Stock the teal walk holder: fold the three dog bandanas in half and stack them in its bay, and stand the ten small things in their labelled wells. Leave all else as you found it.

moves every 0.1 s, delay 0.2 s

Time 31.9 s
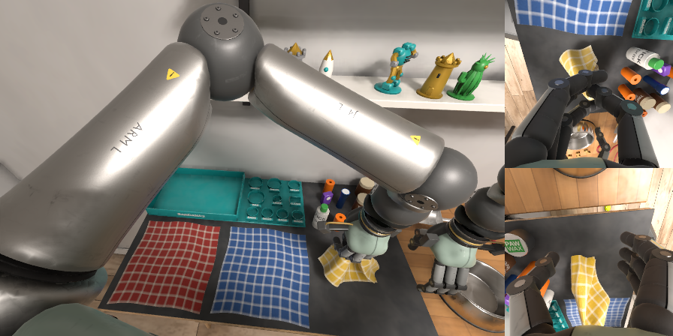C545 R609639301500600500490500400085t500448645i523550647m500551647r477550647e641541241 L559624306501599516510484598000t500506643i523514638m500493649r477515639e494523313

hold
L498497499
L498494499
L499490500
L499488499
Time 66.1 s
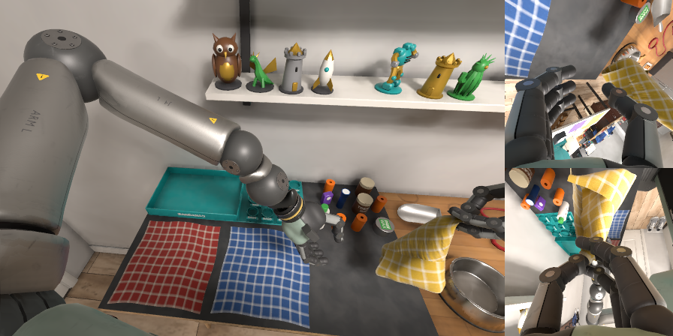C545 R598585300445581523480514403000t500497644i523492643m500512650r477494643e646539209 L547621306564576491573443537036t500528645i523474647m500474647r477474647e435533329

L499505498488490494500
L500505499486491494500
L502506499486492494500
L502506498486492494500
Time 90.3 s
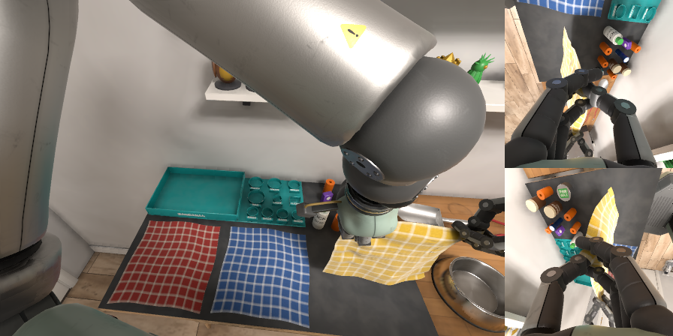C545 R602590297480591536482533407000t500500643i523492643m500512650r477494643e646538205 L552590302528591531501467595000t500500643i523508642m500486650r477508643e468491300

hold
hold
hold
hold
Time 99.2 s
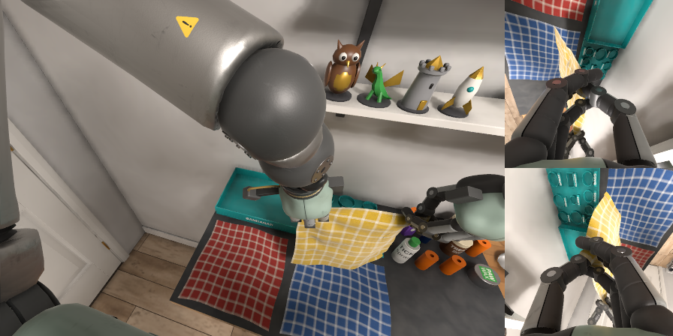C545 R581589304485589543476539411000t500500643i523492643m500512650r477494643e643528218 L531589311530588536505461592000t500499643i523508642m500486650r477508643e448490303

R477499509502503499500 L478499512503501499500
R478499509502503499500 L478499512502502499500
R478499509503503500500 L478499513502502500500
R478500509503503500500 L479500513503501500500
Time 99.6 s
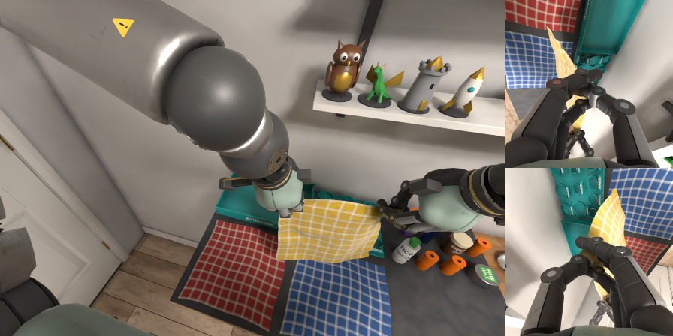C545 R571589309487587547472542414000t500500643i523492643m500512650r477494643e638520228 L521589316532587539506457590000t500498642i523508642m500485650r477508643e436493304

R479499509502502499500 L481499513503501500500
R480498510502502499500 L481499513503501500500e475509500
R481499510503503500500 L481499514502501500500e475511499
R481500509503503500500 L482499514502502500500e475515501
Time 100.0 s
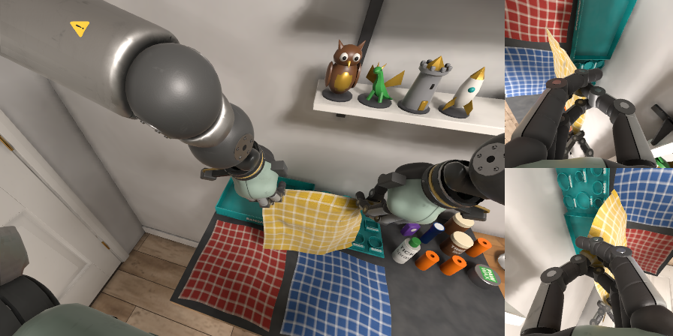C545 R563589313490586550470545416000t500500643i523492643m500512650r477494643e632514238 L514589322533585541508454589000t500498642i523508642m500485650r477508643e424497305

R481500509502503499500 L483499514503502500500e475519504
R482499510503503499500 L483500513503501499500e477519503
R483499510503502499500 L484500514503501499500
R484499509502502500500 L485499514503501500500
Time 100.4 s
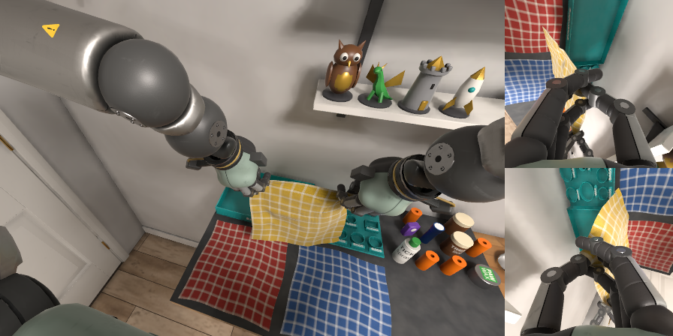C545 R554589318493584554466549420000t500500643i523492643m500512650r477494643e624509248 L505589329534583543510451586000t500498642i523508642m500485650r477508643e413503305

R485499509503503500500e480492516 L486499513502502500500
R486499510503503499500 L487499513502502500500
R485499510503502499500 L487499514503501500500
R485500511503502500500 L487499515504500499500
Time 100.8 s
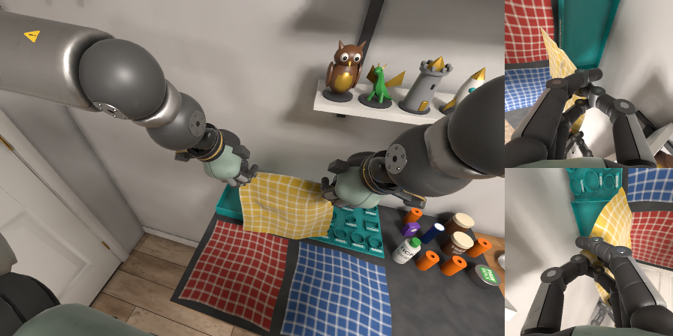C545 R547589323496582558463553423000t500500643i523492643m500512650r477494643e616506256 L498589336536582545512448585000t500498642i523508642m500485650r477508643e403511304

R487500513504502499500 L488500517504500499500
R488500516505502498500 L489500519505499499500
R488500519505502498500 L490500522505498498500
R489501522505501499500 L490500524505499498500
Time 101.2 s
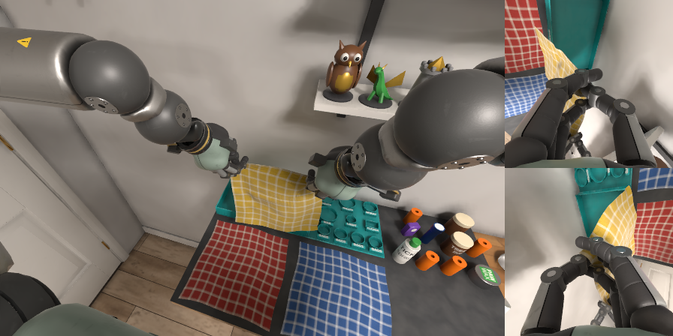C545 R541589329499579562462557427000t500500643i523492643m500512650r477494643e607504263 L493589344537579550512443582000t500498642i523508642m500485650r477508643e396517302

R492501523506501499500e483503513 L492500524506499499500e492511498
R494501524506501499500e483503513 L494500524506498499500e495509500
R496501521506501498500 L497500521506498498500e497509502
R499502518505501498500 L499502519505499498500
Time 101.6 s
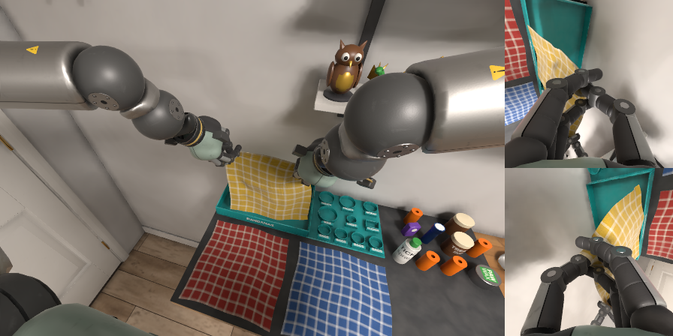C545 R537589340503573568462563433000t500500643i523492643m500512650r477494643e598504269 L489589355537574556509437577000t500498642i523508642m500485650r477508643e391524301

R501505514504501499500 L501505515504499499500
R502508510503501500500 L503509510503499499500e502514509
R504514507503501500500 L504513507503500499500
R504517505 L503516505
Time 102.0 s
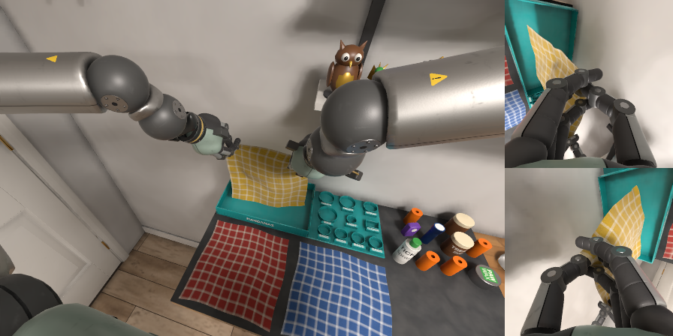C545 R536591347505569572462568437000t500500643i523492643m500512650r477494643e594506274 L488591363538569561506432573000t500498642i523508642m500485650r477508643e390527302

R502515503 L503514503
R501510501 L502511500
R501505499 L501505499501499500500
hold
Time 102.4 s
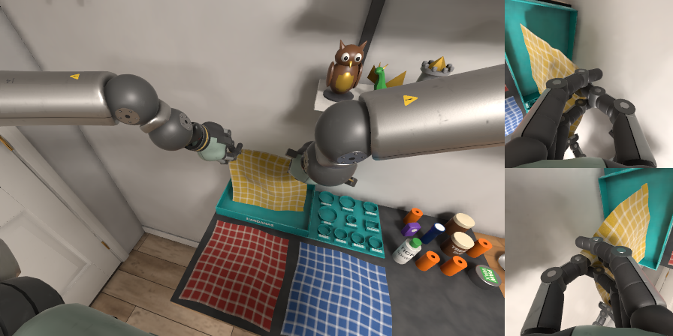C545 R537598351506567574462570439000t500500643i523492643m500512650r477494643e593511277 L489598366538568563505430572000t500498642i523508642m500485650r477508643e390533305

L501498498500500500500
hold
hold
hold
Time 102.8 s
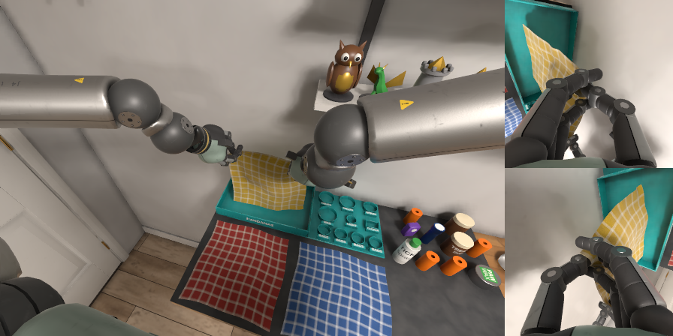C545 R537599351506567574462570439000t500500643i523492643m500512650r477494643e593512278 L489599366538567564505430571000t500498642i523508642m500485650r477508643e390533306

hold
L502499498
R502499498
hold
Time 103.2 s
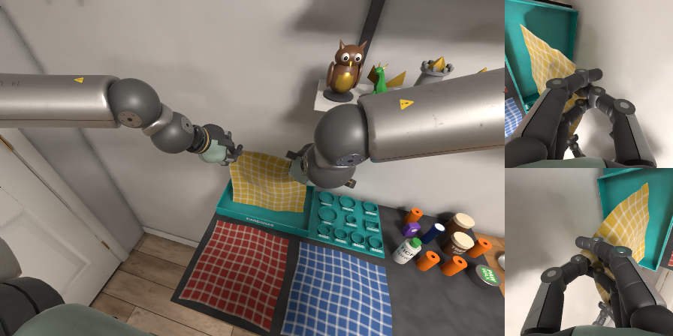C545 R537599351506567574462570439000t500500643i523492643m500512650r477494643e593512278 L489599366538567563505430571000t500498642i523508642m500485650r477508643e390533306

hold
hold
hold
hold
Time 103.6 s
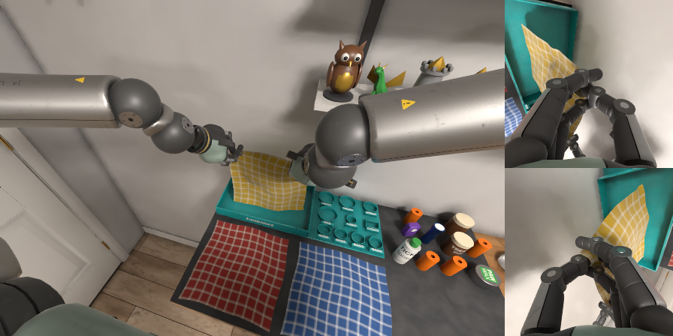C545 R537599351506567574462570439000t500500643i523492643m500512650r477494643e593512278 L489599366538567563505430571000t500498642i523508642m500485650r477508643e391533306

hold
hold
R501501499 L501501499
R501504499 L501504499
R501508500501500499500 L501507500501500500500
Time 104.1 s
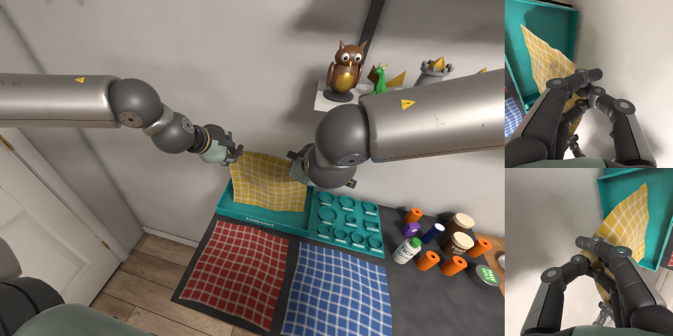C545 R537599351506567574462570439000t500500643i523492643m500512650r477494643e593512278 L489599366538567563505430571000t500498642i523508642m500485650r477508643e391533306

R501510502 L502510502
R502511503501500500500 L502511503
R503512504501500500500 L503511504501500499500
R504511506e497507505 L504511505
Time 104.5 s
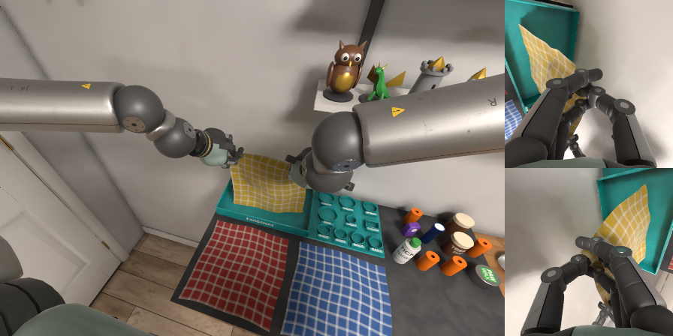C545 R537602352506567574463570440000t500500643i523492643m500512650r477494643e592514280 L490603367538567564505430571000t500498642i523508642m500485650r477508643e391535307

R503510507501500500500e497507505 L504510507501500500500e503512507
R503508509 L504508509
R504509510501500500500 L504508510
R505508511 L505507511501500500500
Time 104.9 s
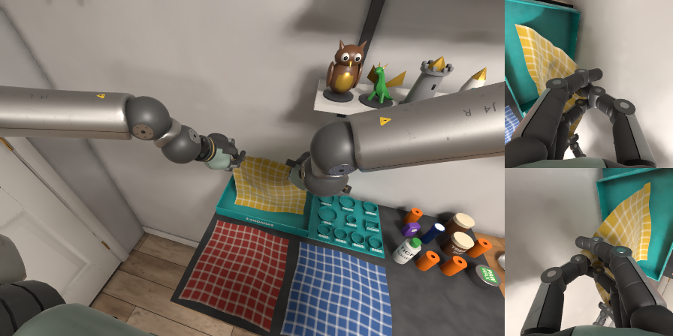C545 R539608355507566575463571441000t500500643i523492643m500512650r477494643e592517282 L491608370538566565504429570000t500498642i523508642m500485650r477508643e392539309

R505507511501500500500 L505507512
R505506511 L505506512501500499500
R505506511 L505506511
R505505511 L504506511
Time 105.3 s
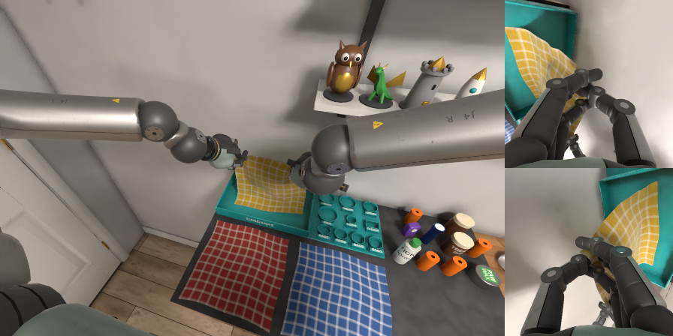C545 R540612360507565576463572442000t500500643i523492643m500512650r477494643e592521284 L492612376538566565504428570000t500498642i523508642m500485650r477508643e395541312

R505505511 L505505511
R505506512 L505505511
R505505512 L505505512
R505505512 L505504513
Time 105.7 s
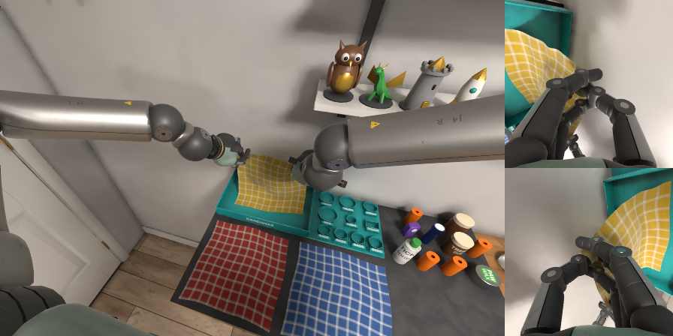C545 R542615366507565576463572442000t500500643i523492643m500512650r477494643e593524285 L494615381539565565504428569000t500498642i523508642m500485650r477508643e397542314

R504504511e496505503 L505503512e512497509
R504503511 L505503510e511498507
R504501510 L504502509
R504502506 L502502506
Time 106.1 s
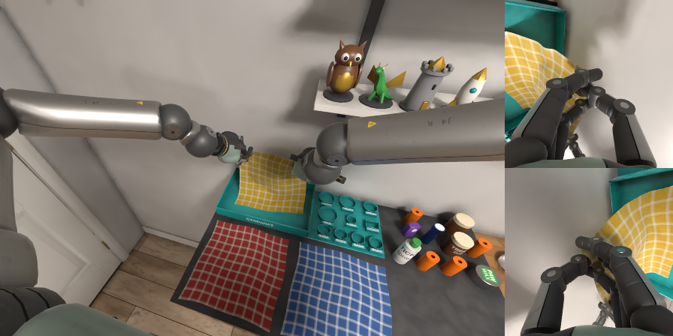C545 R544617372507565576463572441000t500500643i523492643m500512650r477494643e593527286 L496617387539565565503428569000t500498642i523508642m500485650r477508643e401542317

R503501504 L502500504
hold
hold
hold
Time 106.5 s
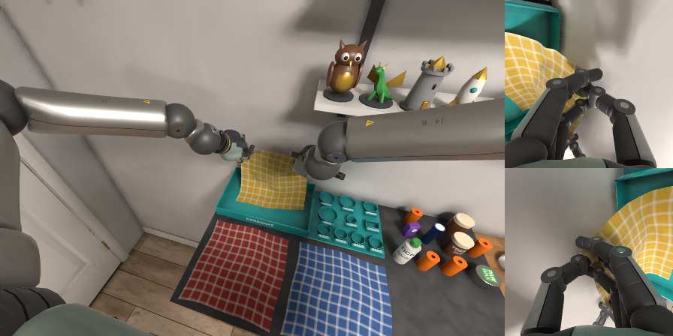C545 R545618376507565576463572442000t500500643i523492643m500512650r477494643e593528286 L497618391539565565503428569000t500498642i523508642m500485650r477508643e403543318

L501499499
L501499499
hold
hold
R500500498 L500500498
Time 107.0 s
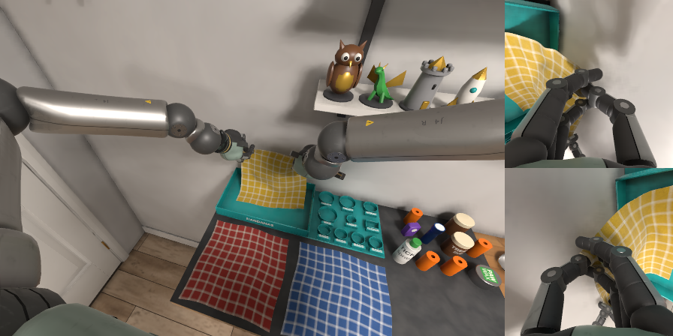C545 R545618376507565576463572442000t500500643i523492643m500512650r477494643e593528286 L498618391539565565503428569000t500498642i523508642m500485650r477508643e403543319

R500503498 L500503498500500501500
R500507498499500500500 L500507498499500501500
R501510498498500501500 L501509498498500501500
R500512497497499501500 L500511497497500501500
R500513496497499501500 L500513496497500501500
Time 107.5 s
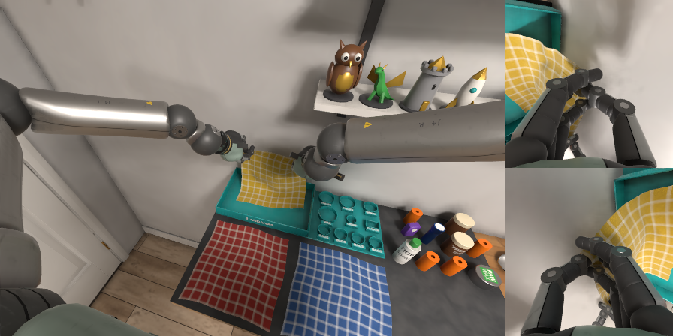C545 R545620376507565575463572441000t500500643i523492643m500512650r477494643e592529287 L497620391538566565504429570000t500498642i523508642m500485650r477508643e404543319

R500513495498499501500 L499514496498501501500
R500513495498500501500 L499513495498501501500
R499513494497500501500 L499513494497500501500
R499513494496499501500 L499512495496501502500
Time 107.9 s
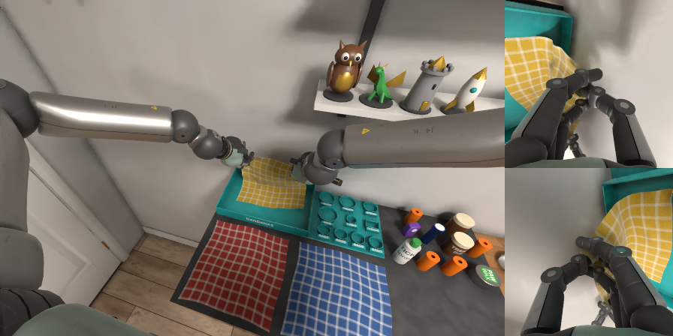C545 R545626375505569573462569438000t500500643i523492643m500512650r477494643e593533288 L497626390538569562506431573000t500498642i523508642m500485650r477508643e405545320

R499513494496499501500 L499512494496501502500
R499512493496499502500e499505502 L499512492496501501500
R499512491496498502500 L498512491496501501500
R498511490496498501500 L498512491496501502500
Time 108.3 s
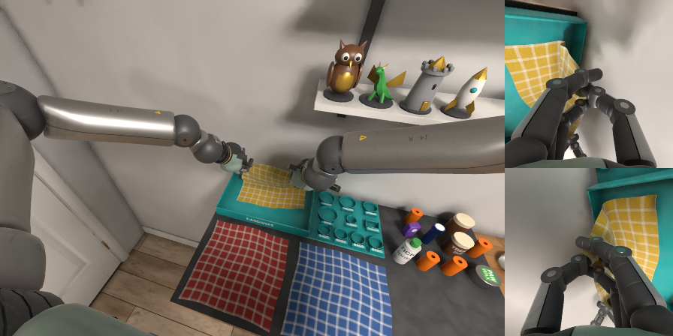C545 R544632373504573569462565434000t500500643i523492643m500512650r477494643e593536289 L496632388537573558508436576000t500498642i523508642m500485650r477508643e406547321

R498511490496499501500 L498512491496501502500e507500504
R498512491495499502500 L498511491496501501500
R498512491495499502500 L498511491495502501500
R498511491495499502500 L498511490494502502500
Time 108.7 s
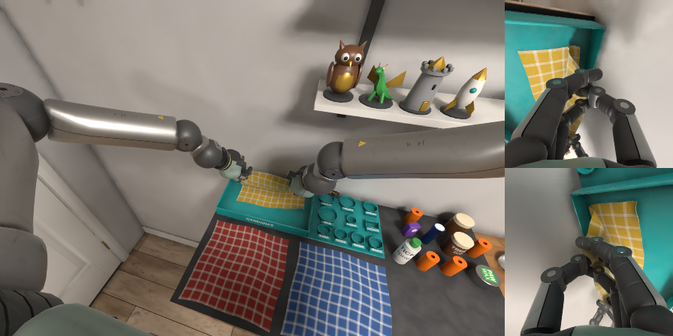C545 R543638369501577564462560429000t500500643i523492643m500512650r477494643e594538289 L495638385536577552510441580000t500498642i523508642m500485650r477508643e407548321

R498511490494499502500 L498510491494501502500
R498511490494498502500 L498511491494501502500e502510502
R498509491495498502500 L498510491495502502500e501513502
R498508492495499502500 L497508492496502502500
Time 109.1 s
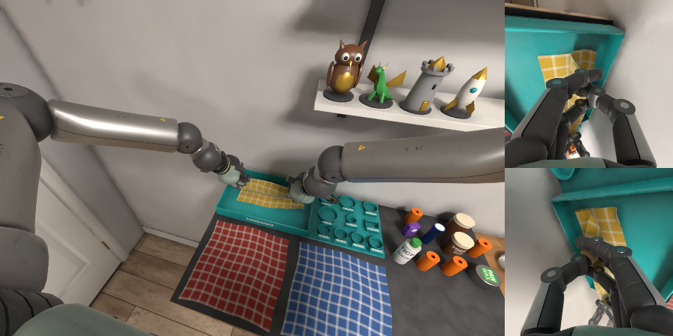C545 R542644365497582557462552424000t500500643i523492643m500512650r477494643e595540289 L494644381536582545513448584000t500498642i523508642m500485650r477508643e408548322

R499506493496499501500 L498505494496501501500
R500504494497499501500 L499504494497500501500
R500502496 L501502496
hold
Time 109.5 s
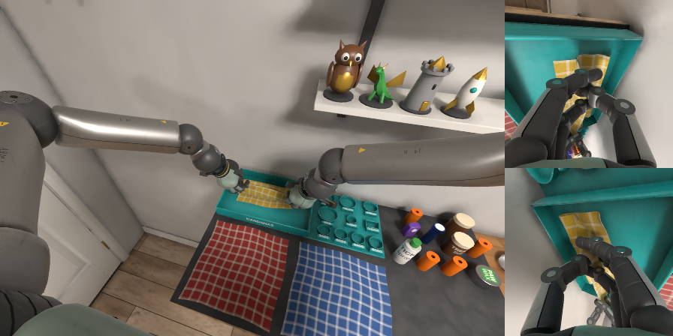C545 R541648362494586551462546419000t500500643i523492643m500512650r477494643e595542289 L493648378535586538516455588000t500498642i523508642m500485650r477508643e407552322

hold
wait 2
R501495499501500500500 L500495499
R501491499502501499500 L500490498502500500500
R501486498504501499500 L500485498504499499500
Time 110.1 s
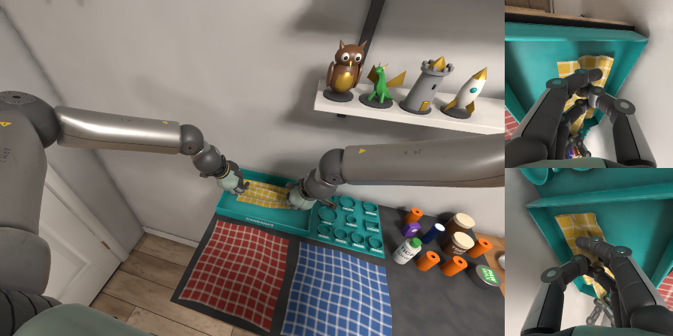C545 R541649362493586550462544419000t500500643i523492643m500512650r477494643e595543289 L493649377534586537516456588000t500498642i523508642m500485650r477508643e408552322

R500482497505501499500 L500482498504499499500
R500478498505501498500e497486498 L500479498505499499500
R500476498506501498500 L501476498506499498500
R501475498506502498500 L500475498506498498500
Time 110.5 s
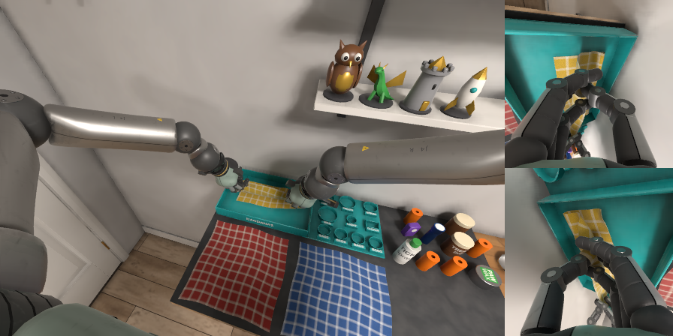C545 R541643362495584554462549421000t500500643i523492643m500512650r477494643e596539288 L493643377535584541515452586000t500498642i523508642m500485650r477508643e405550321

R501476498506502498500 L500475498506498498500
R500477498506502498500 L501476497506499498500e494493495
R500477498506502498500 L501476497506499498500e493492494
R500476498505501498500 L500476497505499498500
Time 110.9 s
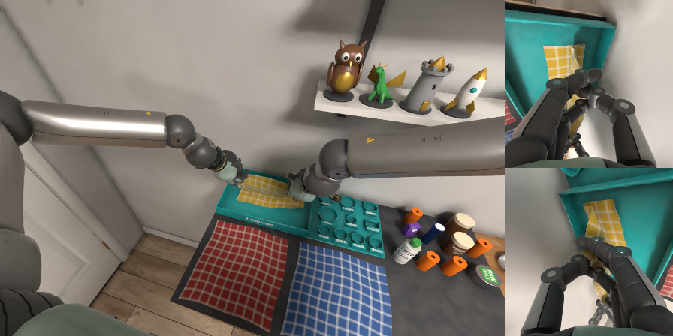C545 R541633361499579562462557427000t500500643i523492643m500512650r477494643e596533287 L493633377536579549511444582000t500498642i523508642m500485650r477508643e401548318

R500475497504501498500 L499476496504499499500
R500475495504501499500 L499475494504499499500
R499476492503501499500e498484494 L499475493503499499500
R498476491502501499500e496483494 L499475491502499499500
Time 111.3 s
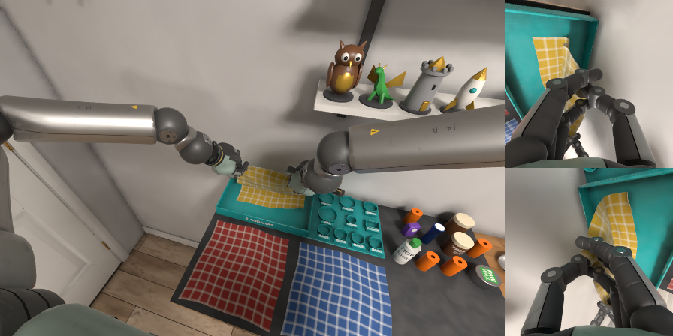C545 R541624361502574567462563432000t500500643i523492643m500512650r477494643e595527285 L492624376537575555509438578000t500498642i523508642m500485650r477508643e397545315

R497476490502501499500e497485494 L498476490502499500500
R497477488503501499500e499485493 L497476488503499500500
R497478487e498486493 L497478487503500499500
R497480486502501499500e497487494 L497480487502500499500
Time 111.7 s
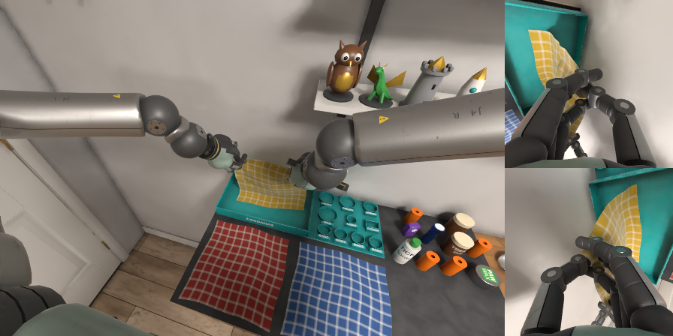C545 R539612358504571570462566435000t500500643i523492643m500512650r477494643e594520282 L491612373537572559507434575000t500497642i523508642m500485650r477508643e394542312

R497481486e497488494 L497481486
R495483484501500500500e498488494 L496483484
R496485482e499489493 L495485482
R496487481499500500500e498489494 L496487481
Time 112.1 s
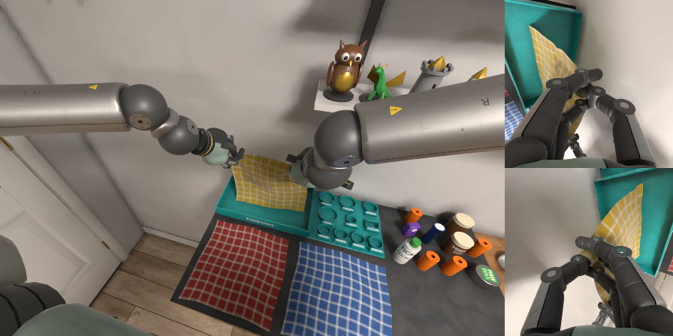C545 R538603353506569572462569438000t500500643i523492643m500512650r477494643e592513279 L490603368538569562506432573000t500497642i523508642m500485650r477508643e391539308

R495490482e498491495 L496490483499500501500
R496493486e498494497 L496492487
R498496490e499497498 L498495490
R500497495e500498499 L500497494
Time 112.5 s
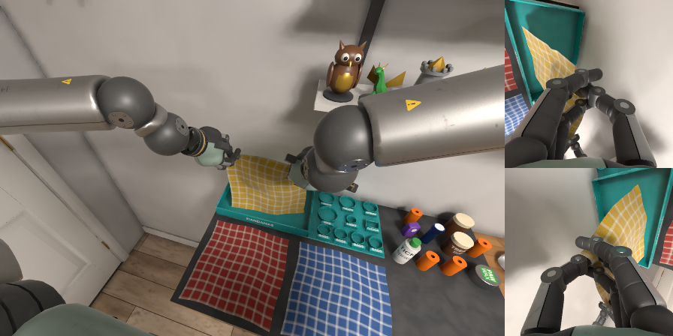C545 R536598345505569572462568437000t500500643i523492643m500512650r477494643e591508277 L487598361538570561506432573000t500497642i523508642m500485650r477508643e388538305

Re501500500
hold
hold
R500499498
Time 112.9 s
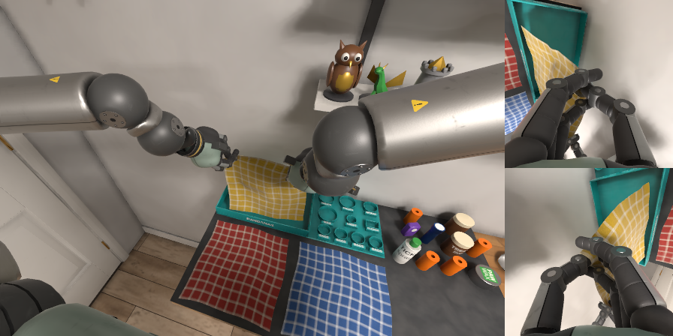C545 R535597343505569572462568437000t500500643i523492643m500512650r477494643e591507276 L487597358537570561506433574000t500497642i523508642m500485650r477508643e388537304

hold
hold
hold
hold
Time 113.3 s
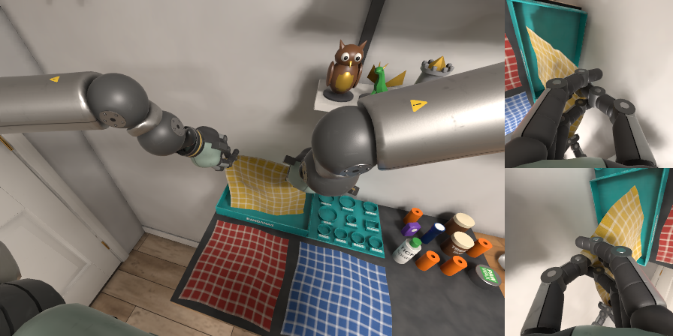C545 R535597343505569572462568437000t500500643i523492643m500512650r477494643e591507276 L487597358537570561506433574000t500497642i523508642m500485650r477508643e388537304

hold
hold
hold
hold
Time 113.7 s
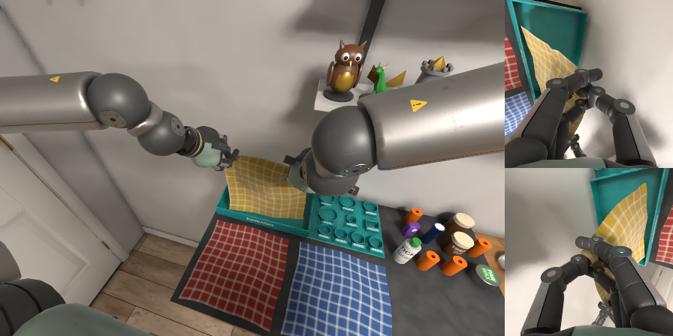C545 R535597343505569572462568437000t500500643i523492643m500512650r477494643e591507276 L487597358537570561506433574000t500497642i523508642m500485650r477508643e388537304

hold
hold
hold
hold
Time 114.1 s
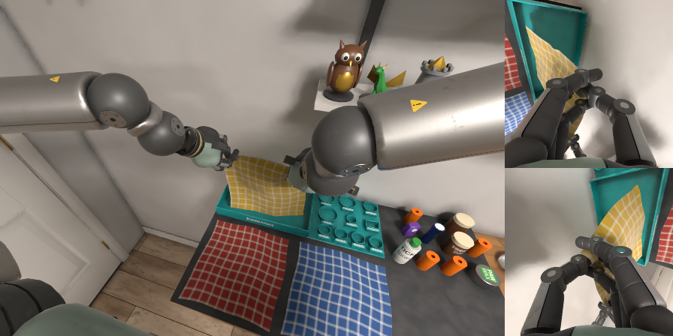C545 R535597343505569572462568437000t500500643i523492643m500512650r477494643e591507276 L487597358537570561506433574000t500497642i523508642m500485650r477508643e388537304

hold
hold
hold
R500501496 L501500498
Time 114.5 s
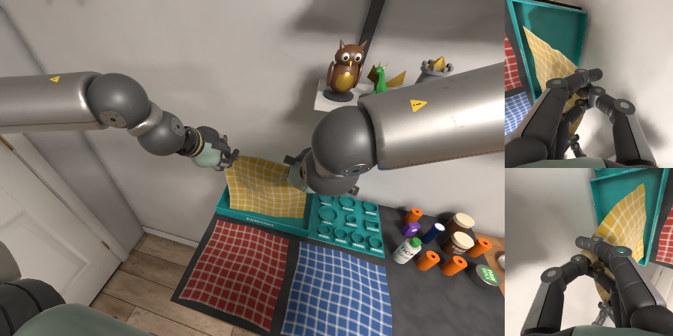C545 R535597343505569572462568437000t500500643i523492643m500512650r477494643e591507276 L487597358537570561506433574000t500497642i523508642m500485650r477508643e388537304

R499503494 L501501498
R498505492 L501503499
R497507491 L502505499501500499500
R497509491501500501500 L502507500
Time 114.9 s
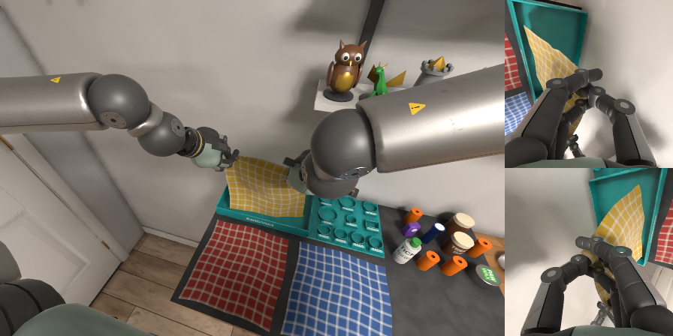C545 R534598342505569572462568437000t500500643i523492643m500512650r477494643e590507276 L487597358537570561506433574000t500497642i523508642m500485650r477508643e388537304

R498510492 L502508501
R500511495 L502509502501500500500
R501512498501500500500 L503509502
R502511502 L503509504501499499500
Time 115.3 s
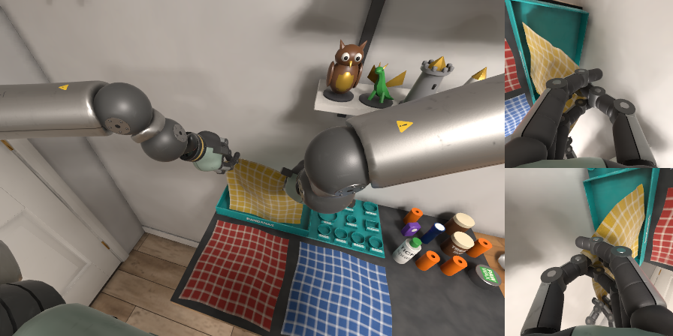C545 R533602339505569572462568438000t500500643i523492643m500512650r477494643e588509278 L487600359538569561506432573000t500497642i523508642m500485650r477508643e388539305

R503511506501500499500 L503509506501499499500
R504510508e498507506 L503508507502500500500
R504508508501500500500 L503508507
R504507508 L503507507
